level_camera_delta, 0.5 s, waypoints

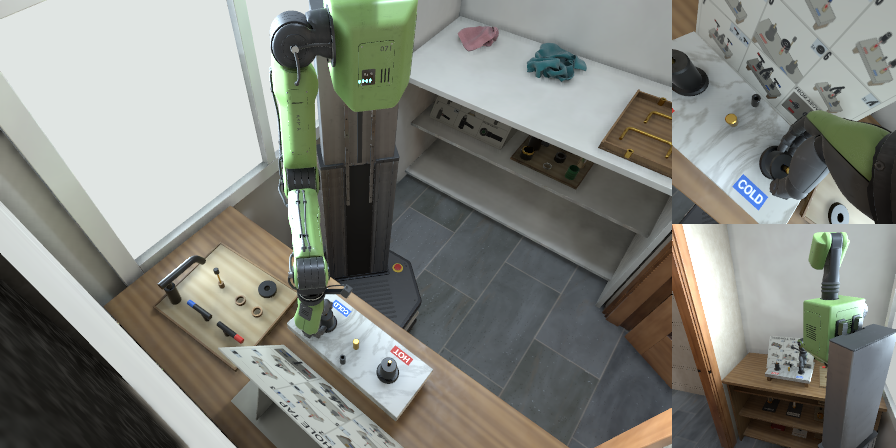R -65 1043 511, 27 86 44, -45 52 -73, 39, tips 13 17 124, 23 72 125, 5 72 125, -10 43 57. Camera 1160, -3 79 62, 100 3 0

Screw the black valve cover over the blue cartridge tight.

R501500505504626498486t505527494i499488497m501488496r500500501
